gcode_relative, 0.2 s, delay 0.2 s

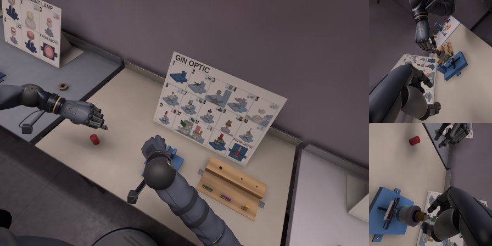R 450 69 1038, 49 -17 -85, 26 96 -5, 12, tips 15 28 124, 15 66 125, 6 43 72, -10 41 64, -22 39 58. L 410 324 1032, 38 -32 -87, -20 89 -41, 22, tips 15 -22 124, 15 -72 125, 7 -44 74, -10 -40 66, -22 -40 59. Camera 216 -89 1647, 53 22 -82, 53 -84 12

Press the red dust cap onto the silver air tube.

T1 G91 G1 X-3.2 Y0.6 Z5.3 A0.0 B0.0 C0.0 S13.3
T1 M100 (thumb) -0.1 -1.1 -0.1
T1 M100 (index) 0.8 1.1 0.1
T2 G91 G1 X-3.3 Y2.9 Z-0.9 A1.0 B0.6 C1.0 S28.4
T2 M100 (thumb) -0.1 4.9 0.0
T2 M100 (index) 0.0 -4.9 0.0
